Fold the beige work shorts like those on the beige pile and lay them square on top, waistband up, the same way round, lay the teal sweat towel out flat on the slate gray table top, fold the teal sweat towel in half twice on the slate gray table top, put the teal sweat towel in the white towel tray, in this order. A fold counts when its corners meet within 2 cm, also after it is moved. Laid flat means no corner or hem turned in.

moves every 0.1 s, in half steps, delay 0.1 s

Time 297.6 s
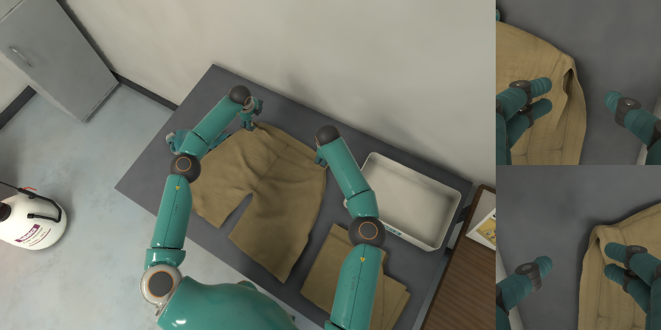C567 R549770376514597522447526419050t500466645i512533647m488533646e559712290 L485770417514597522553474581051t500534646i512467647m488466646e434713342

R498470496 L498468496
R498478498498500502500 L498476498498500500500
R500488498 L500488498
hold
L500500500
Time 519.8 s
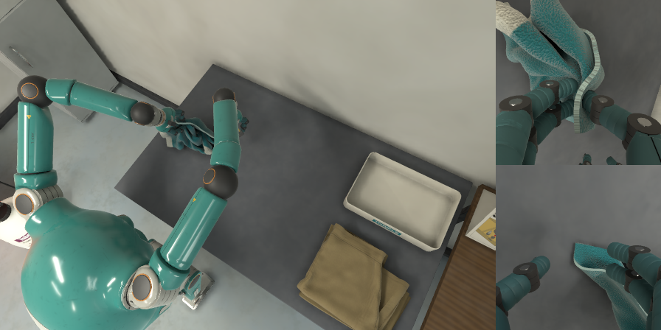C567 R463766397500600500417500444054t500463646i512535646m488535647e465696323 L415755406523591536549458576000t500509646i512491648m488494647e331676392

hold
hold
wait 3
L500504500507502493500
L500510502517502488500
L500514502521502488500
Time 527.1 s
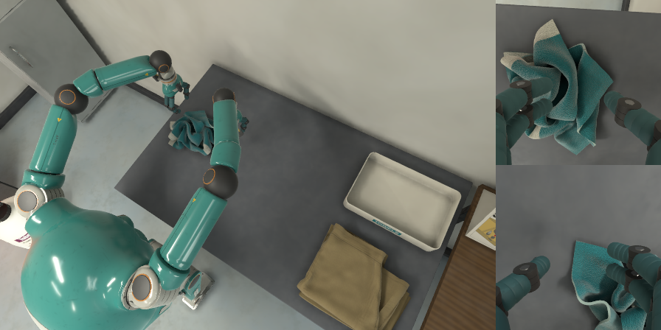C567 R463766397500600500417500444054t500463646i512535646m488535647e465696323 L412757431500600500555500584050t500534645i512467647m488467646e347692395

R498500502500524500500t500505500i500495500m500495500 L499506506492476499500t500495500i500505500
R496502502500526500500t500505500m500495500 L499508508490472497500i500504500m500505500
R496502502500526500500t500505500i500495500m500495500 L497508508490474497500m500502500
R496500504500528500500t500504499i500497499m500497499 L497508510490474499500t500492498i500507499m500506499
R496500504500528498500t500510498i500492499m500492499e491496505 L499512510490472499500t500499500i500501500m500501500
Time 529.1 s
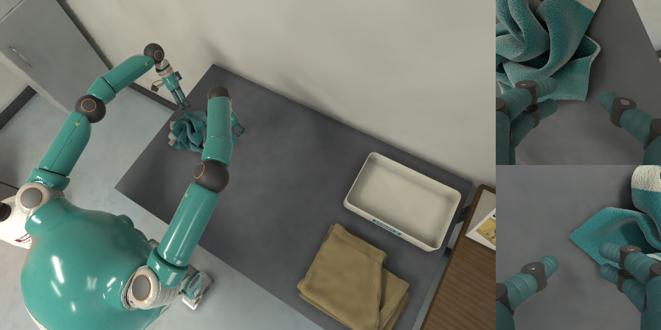C567 R458769401500600500408500539039t500471645i512528647m488528647e459696328 L412770440525593473467535588040t500529645i512472647m488472646e350711398

R493512507500524500500 L504520504495480493500
R495512507500524500500 L504518504493482493500
R495516507500526500500 L504520504493482493500
R495516509500526500500 L504520504495480493500
R493516509500526500500 L504520502495480495500
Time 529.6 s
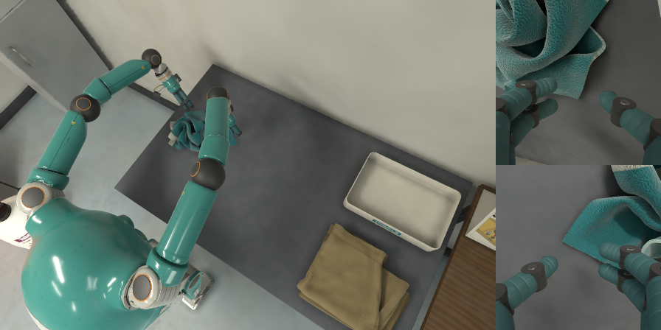C567 R457772403500600500420500560039t500471645i512528647m488528647e456699330 L413775441536589473455542578040t500529645i512472647m488472646e344713401

R493514507500526500500 L504518502495480495500e478500505
R495514507502526500500 L504516502495480493500e479498507
R497514506502526500500 L504516502495482493500
R495516505500524500500 L504518500493482493500
R495512507500524500500 L502514502493480493500
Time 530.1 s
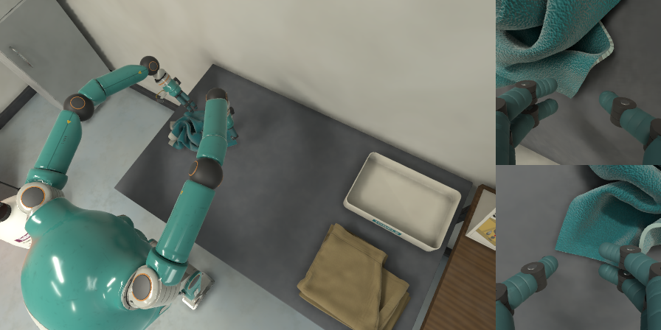C567 R455776405500600500438500578039t500471645i512528647m488528647e454702332 L415780442546585476444549567040t500529645i512472647m488472646e338714402

R496510504500526500500 L502512502495480493500
R498508504500526500500 L502510502495480493500
R498506504500524500500 L502508500495482495500
R498504502500514500500 L500504500498490496500
hold
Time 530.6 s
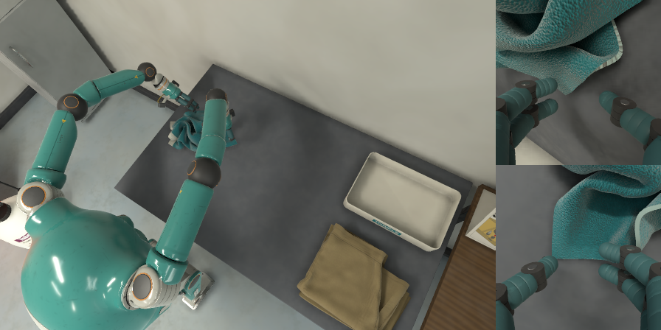C567 R454779407500600500458500591039t500471645i512528647m488528647e452705333 L415783442556581481437556553040t500529645i512472647m488472646e331715403

hold
R500498500500500500500
R500500500
R498506500 L500502496
R498512500 L501504494
R498516500 L503506492
R498518500 L503506490
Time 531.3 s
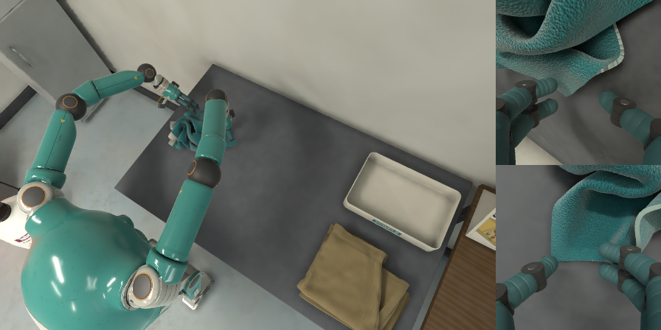C567 R454780407500600500458500591039t500471645i512528647m488528647e452705333 L416783441556581481437556553040t500529645i512472647m488472646e330714404

R498518498 L503504490
R498518498 L505504489
R500516500 L507502491
R500514502 L511502491
R500512500 L515502490
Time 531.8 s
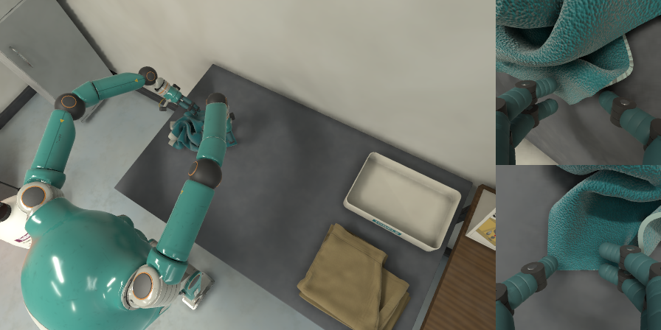C567 R453785406500600500458500591039t500471645i512528647m488528647e452708334 L417784438556581481437556553040t500529645i512472647m488472646e330714404

R500510500 L515502490t500501501
R500508500 L515502492
R500508500 L513502492
R500510500 L513502494
R500510500 L516502496
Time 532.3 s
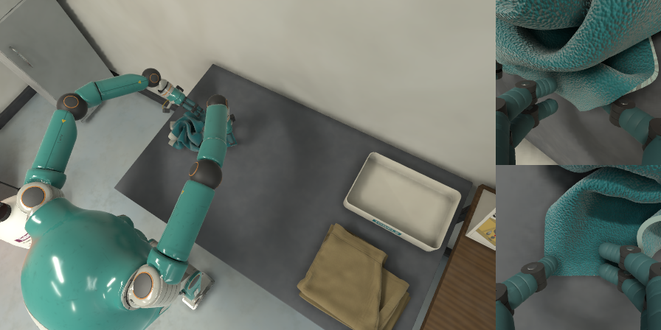C567 R453788406500600500458500591039t500471645i512528647m488528647e452710334 L421784436556581481437556553039t500528645i512472647m488472646e332714403

R500508500 L516502498t500502501
L512502499t500503501
R500506500m500501500
hold
Ri500501500
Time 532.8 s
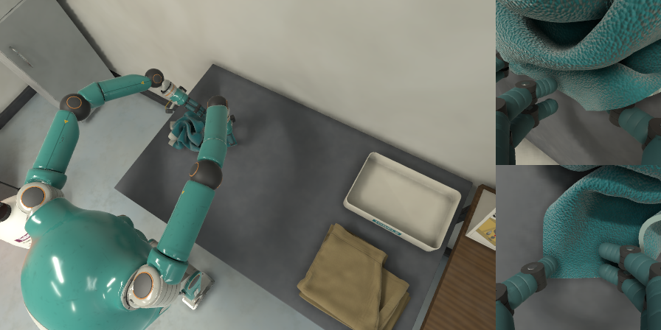C567 R453788407500600501458499591039t500471645i512527646m488527646e452710334 L423784436556581481437556553039t500528646i512472647m488472646e334714403

hold
Rt500504500i500496500m500497500 Lt500497500i500504500m500504500
Rt500505500m500496500 Lt500495500i500505500
Lt500495500m500504500
Rt500505500i500495500m500496500 L500498502t500495500i500505500m500504500
Rt500505500m500496500 L500494502t500495500i500505500m500504500
Rt500505500i500496500m500496500 L500494504t500495500i500505500m500504500
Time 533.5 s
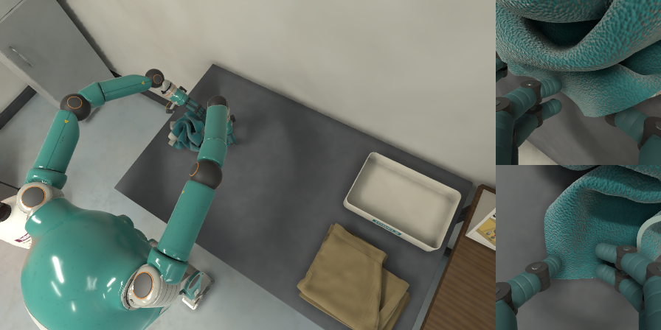C567 R453788407500600501458499591031t500476645i512524646m488524646e452710334 L423785436556581481437556553030t500523646i512477646m488477646e334714403

Rt500505500i500496500m500496500 L500496504t500495500i500505500m500504500
Rt500505500i500496500m500496500 L500498502t500495500i500505500m500504500
Rt500504500i500496500 L500498500t500495500i500505500m500504500
Rt500504500i500496500m500496500 L498498502t500495500i500505500m500504500
Rt500504500i500496500 Lt500495500i500505500m500504500
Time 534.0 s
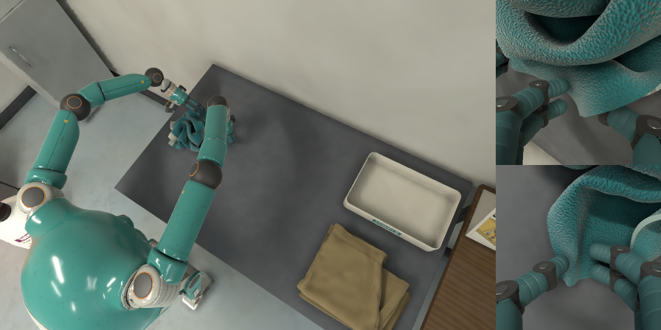C567 R453788407500600501458499591018t500483645i512518646m488518646e452710334 L423783436556581481437556553016t500516646i512484647m488482646e334714403

Rt500504500i500496500m500496500 Lt500495500i500505500m500504500
Rt500504500i500496500 Lt500495500i500505500m500504500
Rt500504500i500496500m500497500 Lt500495500i500505500m500504500
Rt500504500i500496500m500496500 Lt500495500i500505500m500504500
Rt500505500i500496500 Lt500495500i500505500m500504500
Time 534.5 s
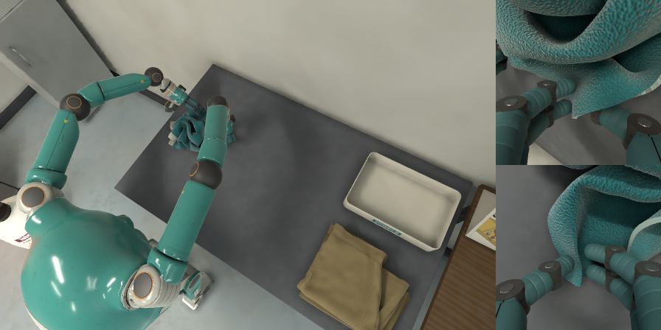C567 R453788407500600501458499591009t500488645i512514646m488515646e452710334 L423783436556581481437556553003t500509646i512490647m488488646e334714403

Rt500505500i500495500m500496500 Lt500494499i500506499m500504500
Rt500503500i500495500m500495500 Lt500494499i500507499m500505500
Rt500500499i500494500 Lt500498499i500508499m500505500
R500506500i500494499m500494499 Li500503499m500506500
Ri500493499m500493499 L502500500i500503498m500507499
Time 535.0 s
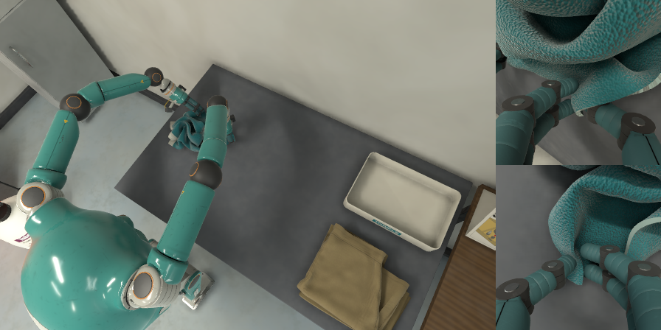C567 R453788407500600501458499591005t500489646i512510648m488512647e452710334 L423783436556581481437556553000t500508647i512493649m488492647e334714403

Ri500493499 Lm500507499
Ri500493499m500494499 Lt500490496i500509497m500506497
Rt500501499i500493499m500493499 Lt500479489i500518492m500515492
Lt500469480i500526486m500523486
Ri500497498m500493499 Lt500467477i500528484m500525485
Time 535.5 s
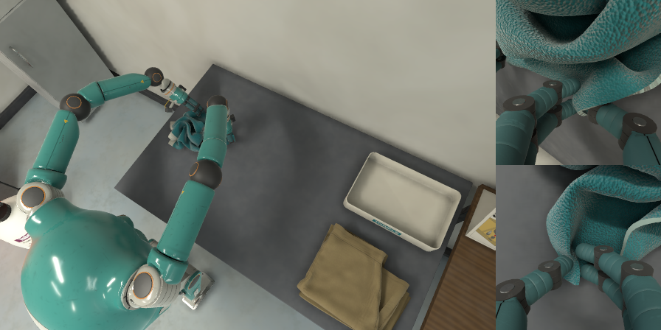C567 R453788407500600501458499591004t500485646i512505648m488508648e451710334 L423783436556581481437556553000t500507646i512495648m488495647e334714403

R502500496500498498500t500502499m500493499 L498496500500498500500t500468478
R504492496501494494500t500510496i500491496m500492496 L496488498502496502500
R504482496503492494500t500521490i500483492m500484491 L494480497506496501500i500526485
R504472496503492494500t500530482i500475486m500478486 L491476495506496501500
R503466494503492494500t500530482i500475485 L489472493504496502500
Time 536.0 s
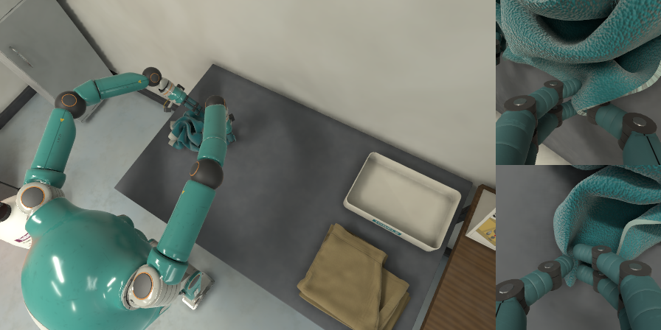C567 R454784406504600503453500588000t500488645i512503647m488503646e453705333 L422779436556582485435554553000t500506646i512495647m488495647e331709403

R504464496503492494500 L489470495504496502500
R504464496503492494500 L489470495506496501500
R504464496503492494500e503460488 L489470493506496501500
R504464496503492494500 L491472493504496502500
R504468496503492494500 L491474495504496502500
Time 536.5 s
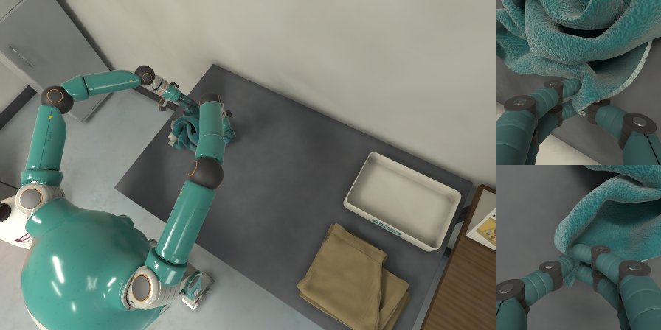C567 R455775405509599506447500585000t500488645i512502646m488503646e455697330 L419772434555583491432551553000t500506646i512495647m488495647e326702402

R504474498503490494500 L492478497504496502500
R502480498503492494500 L494484497504498502500
R500488498504494496500 L498490496504498502500
L500496498
hold
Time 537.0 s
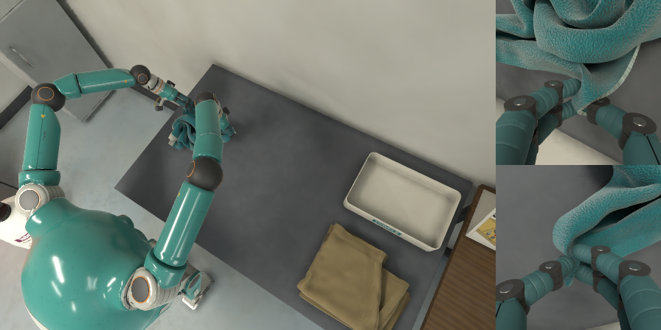C567 R456770404514599510441500581000t500488645i512502646m488503646e456690327 L418767433554584496430548553000t500506646i512495647m488495647e323696401

R500500500
hold
R500494498504496498500 L498494498502502498500
R502484496508490497500 L497486494503504494500
R501474492511484495500 L495476491505504491500e479482494
R501466490513482494500 L493470489507504493500e475478493
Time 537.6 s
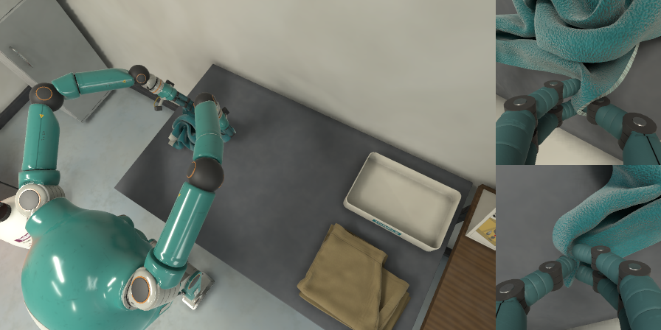C567 R456768404515598514438498579000t500488645i512502646m488503646e457688325 L417766433556583496432549555000t500506646i512495647m488495647e322695401

R503460488515482494500 L493464489507504493500e473480493
R503456488516482496500 L492460487507504491500
R500458486512482497500 L490462485505504491500
R500452486513482494500e525472459 L490454485505504491500
R500448486513484494500e527476457 L492452485507506493500
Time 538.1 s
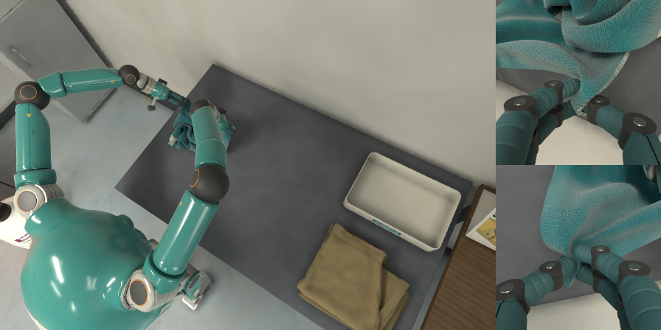C567 R456756401515594531424491564000t500489644i512502646m488503646e464675313 L415755429563578499439550561000t500506646i512495647m488495647e312689398

R502446486513484494500e525476455 L492450483507506493500
R502444486513482494500e525478455 L492450485507504491500
R500446486514482496500e529486454 L492450485507504491500
R500446486513486494500e525488457 L492448485507504493500
R498446484513494492500e516486462 L492448485509502493500
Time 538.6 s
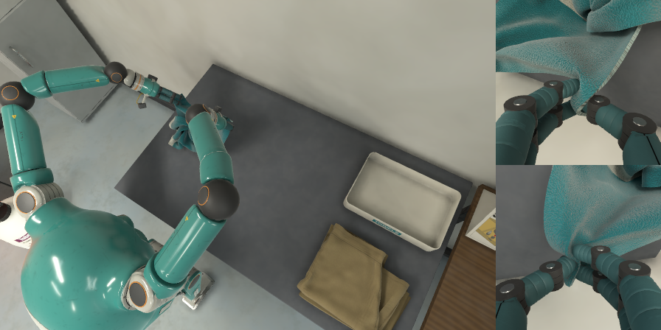C567 R456742397514589544415488551000t500489644i512502646m488503646e470671303 L413742425568573501445550566000t500506646i512495647m488495646e305685395

R496442484511498493500e512488466 L494444483511500493500
R496440482511500493500e512490468 L494440483513500492500
R496436482513500490500e516494468 L496436482513500490500
R496436482513500490500e519502472 L496436482513500490500
R496436482511502493500e515502474 L496434482511500493500
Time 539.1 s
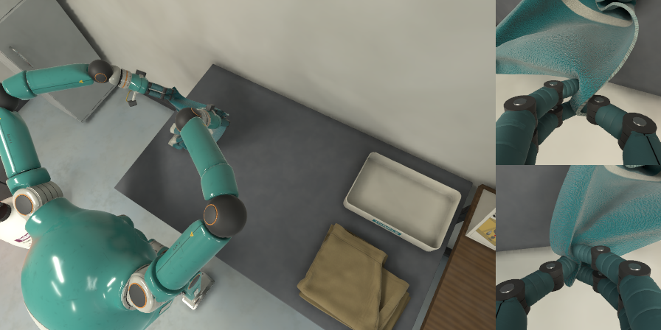C567 R455725393519581555412489547000t500489644i512502646m488503646e474668293 L412726421574567509449547572000t500506646i512495647m488495646e298679391

R496434480511502493500e513500476 L498432482511500493500e478492486
R494432483513500492500e511498477 L498432484513500492500e479500492
R496434484513500492500e510500481 L498434484513502492500e481504496
R496436484513500490500e508500483 L498436484513500492500e484508498
R496440484513500490500e509504487 L496438486513500492500e487504495
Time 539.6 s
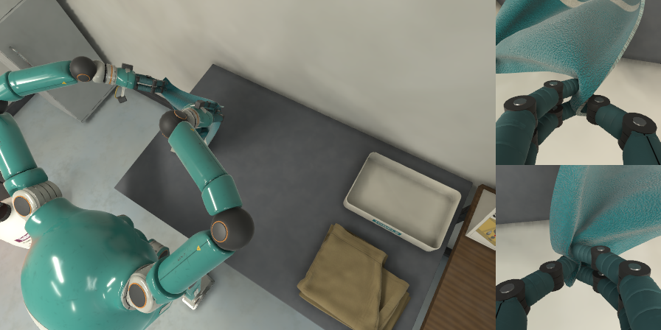C567 R454707388525572564412489546000t500489644i512502646m488503646e478668286 L411707416579560516453542578000t500506646i512495647m488495646e292678387

R496440486511500493500e505504489 L499440488511500493500e490504499
R501440490509500495500e501498492 L501438488509500493500
R501440490507500495500e502500496 L499440490507500495500
R499440490507500495500 L501438490507500495500e502496500
R499438490507500495500i500476486 L501438490507500495500
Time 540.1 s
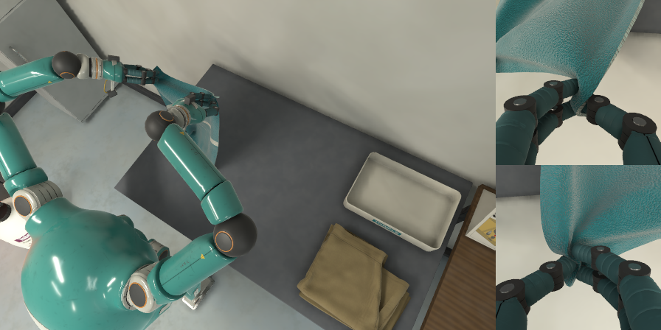C567 R454688385530563572411491545000t500489644i512502646m488503646e479668283 L410688412582552522455536582000t500506646i512495647m488495646e291677387

R501436490507500495500e498496498 L501438492507500495500
R501440490507500495500e500502502 L501438490509500495500e508494499
R501442490507500495500 L501440490509500495500e510496501
R499442492509500493500 L501444492507500495500t500469479
R499446492509500493500e496498504 L501444492507500493500
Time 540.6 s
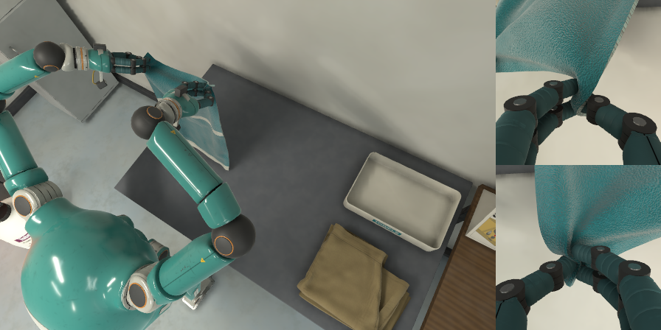C567 R454673382532557576411492544000t500489644i512502646m488503646e478667283 L411673410584547526456532584000t500506646i512495647m488496646e293676386

R501452492507500495500e499502506 L501450492507500495500e508494501
R503460494507500495500 L501458494507500495500e510498503
R501464494507500495500 L502466496507500495500
R499470494507502495500 L500470496509500495500
R500480496507502495500e500502504 L500480496
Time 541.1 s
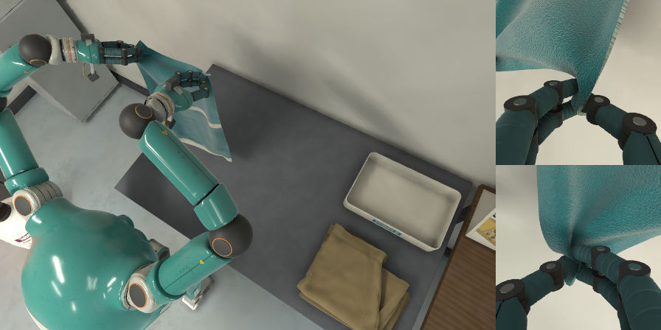C567 R454660380535550580410493544000t500489644i512502646m488503646e477665283 L411660408587541529458529586000t500506646i512495647m488496646e295674386

R500492500504500498500 L500492498502500498500
hold
hold
hold
hold
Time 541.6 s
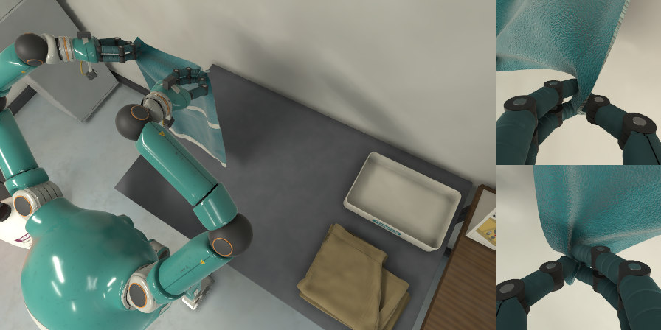C567 R454658380536546581410494544000t500489644i512502646m488503646e477666283 L411658408587539530459527587000t500506646i512495647m488496646e295673386

hold
hold
hold
hold
hold
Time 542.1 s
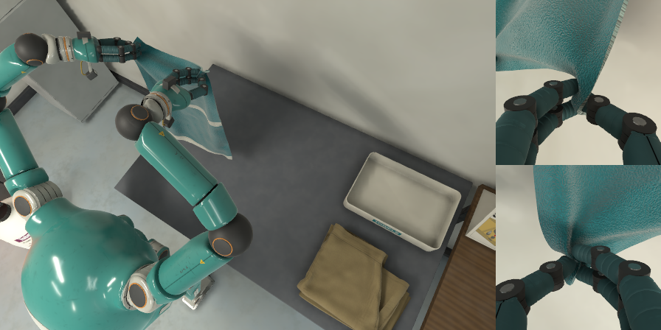C567 R454658380536546581410494544000t500489644i512502646m488503646e477666283 L411658408587539530459527587000t500506646i512495647m488496646e295673386

hold
hold
hold
hold
hold
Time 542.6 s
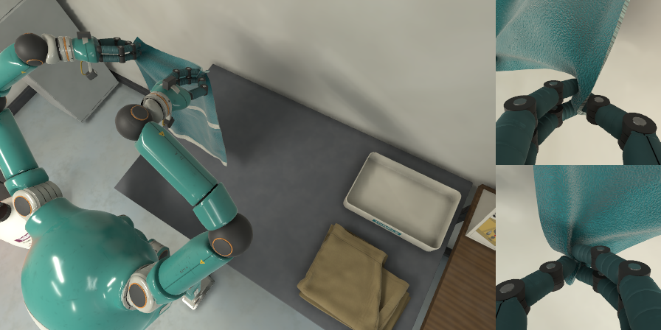C567 R454658380536546581410494544000t500489644i512502646m488503646e477666283 L411658408587539530459527587000t500506646i512495647m488496646e295673386

hold
hold
hold
hold
hold
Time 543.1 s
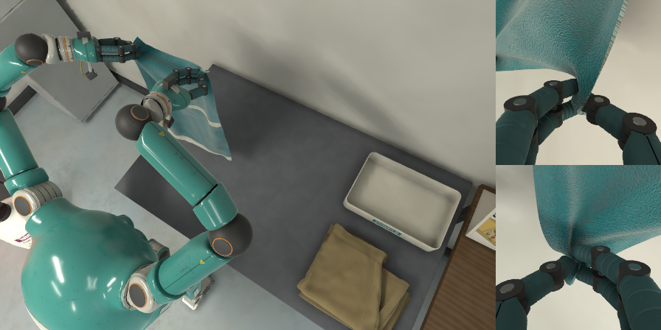C567 R454658380536546581410494544000t500489644i512502646m488503646e477666283 L411658408587539530459527587000t500506646i512495647m488496646e295673386

hold
hold
hold
hold
hold
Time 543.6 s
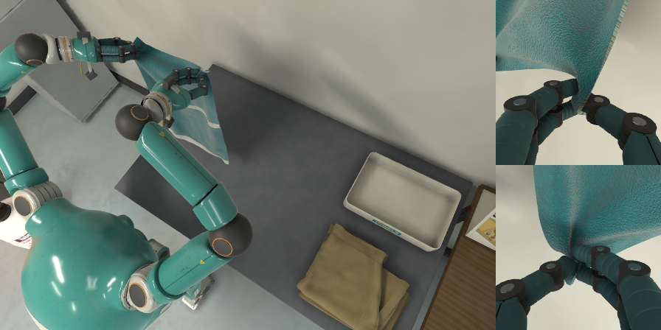C567 R454658380536546581410494544000t500489644i512502646m488503646e477666283 L411658408587539530459527587000t500506646i512495647m488496646e295673386

hold
hold
hold
hold
hold
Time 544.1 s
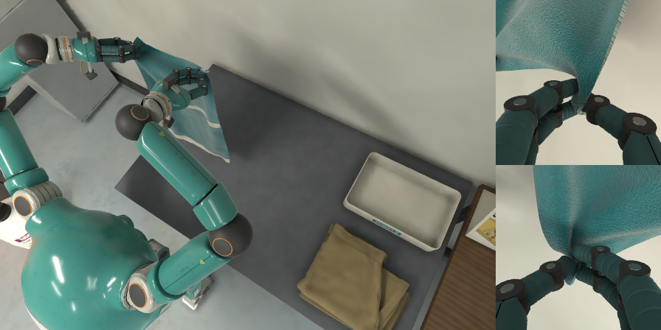C567 R454658380536546581410494544000t500489644i512502646m488503646e477666283 L411658408587539530459527587000t500506646i512495647m488496646e295673386

hold
hold
hold
B499500500
B493497500
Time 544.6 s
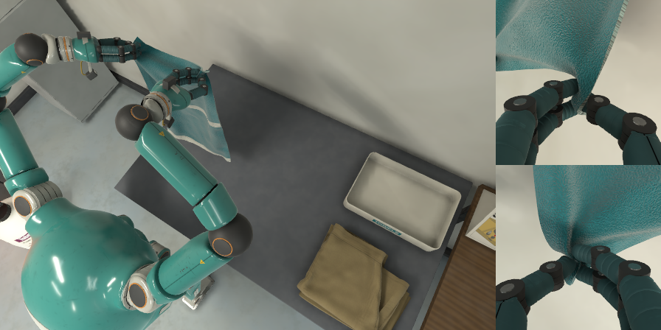C567 R454658380536546581410494544000t500489644i512502646m488503646e477666283 L411658408587539530459527587000t500506646i512495647m488496646e295673386

B483491500
B472485500
B461481500
R499496490 L499496490502500500500 B453477500
B448474499
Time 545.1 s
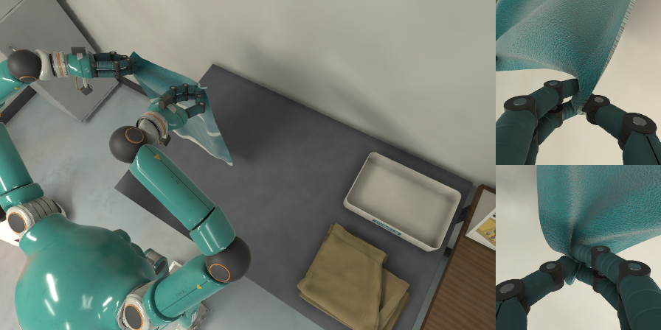C567 R452658361536546581410494544000t500489644i512502646m488503646e475666265 L409658389587539530459527587000t500506646i512495647m488496646e293673367

B445473499
B444472500
B446473500
B450475500
B457479500
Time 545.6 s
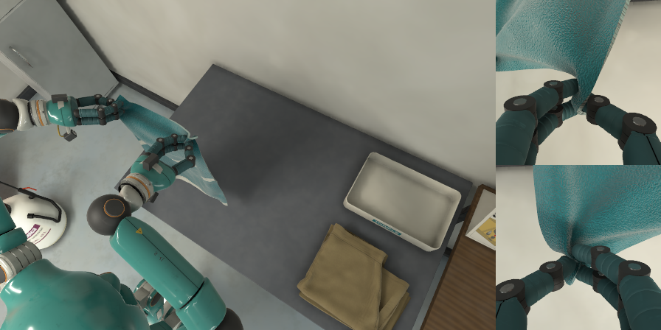C567 R449657330536546581410494544000t500489644i512502646m488503646e472666237 L406657358587538530459527587000t500506646i512495647m488496646e290673340

B465483500
B475488500
B487493500
hold
hold
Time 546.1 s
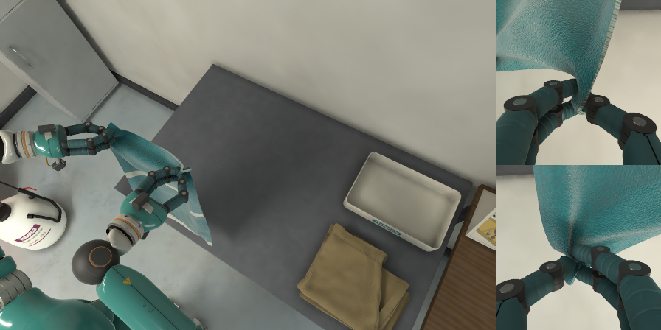C567 R447657314536546581410494544000t500489644i512502646m488503646e470666218 L404657342587538530459526587000t500506646i512495647m488496646e288673321

hold
hold
hold
hold
hold
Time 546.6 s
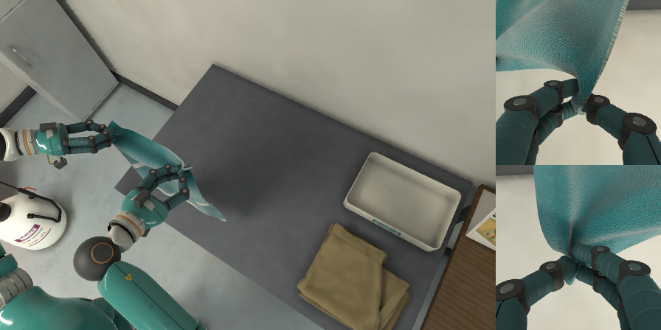C567 R448657315536546581410494544000t500489644i512502646m488503646e470666219 L404658343587538530459527587000t500506646i512495647m488496646e288673321

hold
R492502487 L492502487
R482504470 L483504472e488510501
R475504459498500500500e507504491 L475504459498500500500
R470506453e507506495 L470508451
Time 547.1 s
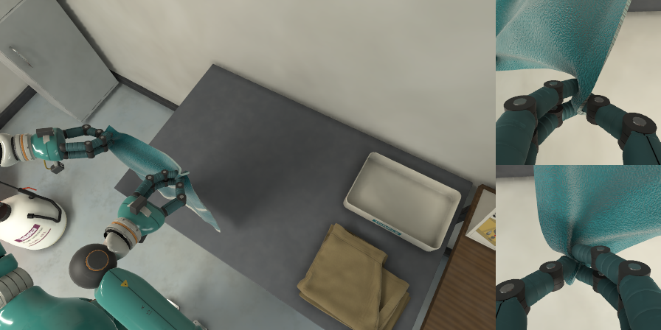C567 R444658310536547581410494544000t500489644i512502646m488503646e471666217 L401659338587539529459527587000t500506646i512495647m488496646e285675321

R468510447498500502500 L467508445498500502500
R465510442 L465510444e475512495
R465510440498500502500 L465510442e477514497
R465512442 L465512444
R470512447 L470514447498500502500
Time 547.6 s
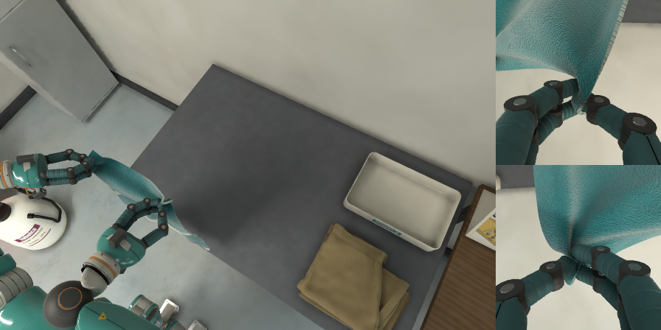C567 R436661296536548580410493544000t500489644i512502646m488503646e472665213 L392661324587540529458527587000t500506646i512495647m488496646e279677319

R475514455498500500500 L472514453e483510496
R480516464 L478516464
R485518474496498502500 L485520476496502502500
R490520483495498505500 L490522483494502503500
R495528491495500505500 L493528491494500503500
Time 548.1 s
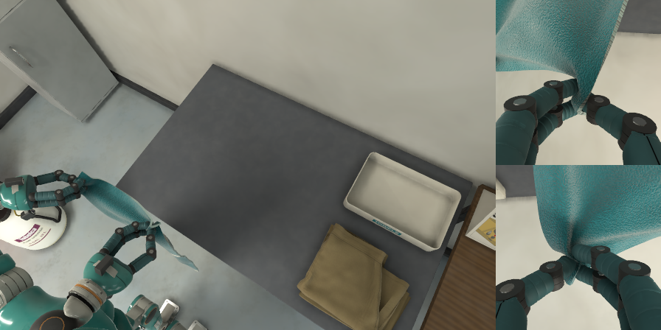C567 R430666285534550579410493543000t500489644i512502646m488503646e473665208 L386666313587542528458529586000t500506646i512495647m488496646e273680317

R495538493494500503500 L495538493495500505500
R495546493492500503500 L495546495495500505500
R497552494493500505500e509510495 L495552495493500505500
R498558496493500505500e509510493 L495558495493500505500
R499564494493500505500 L497564494495500505500
